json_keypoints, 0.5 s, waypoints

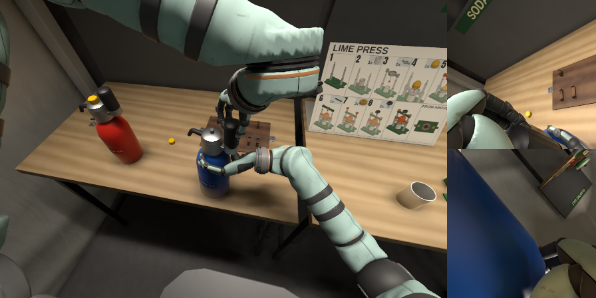R 430 122 173, 49 87 1, -87 49 0, 56, tips 10 3 105, 16 79 105, 1 65 106. L 424 65 278, -7 5 -100, -75 -66 2, 27, tips 12 -18 104, 17 -57 105, 3 -58 105. Base. Head 12 43. Camera 149 17 559, 60 15 -78, 21 -98 -3
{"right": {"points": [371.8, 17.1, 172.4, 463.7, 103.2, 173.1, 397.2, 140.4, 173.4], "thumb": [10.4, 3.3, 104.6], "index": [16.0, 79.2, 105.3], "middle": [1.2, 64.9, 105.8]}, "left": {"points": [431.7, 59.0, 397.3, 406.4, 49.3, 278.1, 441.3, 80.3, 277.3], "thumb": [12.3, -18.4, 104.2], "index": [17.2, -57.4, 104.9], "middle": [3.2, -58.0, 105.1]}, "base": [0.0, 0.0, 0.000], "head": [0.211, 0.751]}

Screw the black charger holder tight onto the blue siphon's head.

{"right": {"points": [372.5, 16.8, 168.7, 458.3, 106.2, 168.5, 404.8, 136.4, 168.2], "thumb": [19.4, 31.2, 101.6], "index": [16.6, 55.6, 105.4], "middle": [2.2, 59.9, 104.8]}, "left": {"points": [429.7, 58.1, 395.9, 408.7, 69.1, 277.2, 439.1, 58.3, 275.2], "thumb": [13.9, -40.3, 97.8], "index": [16.8, -44.6, 101.3], "middle": [3.8, -50.8, 102.9]}, "base": [0.5, -0.1, 0.000], "head": [0.208, 0.752]}
